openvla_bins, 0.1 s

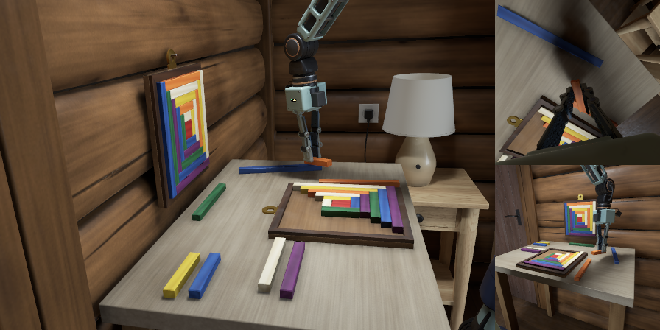R 174 -33 1161, 14 95 28, 75 -29 60, 19. Base. Camera 403, -5 -95 -30

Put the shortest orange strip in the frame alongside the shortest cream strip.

126 132 116 130 142 129 25 128 128 128
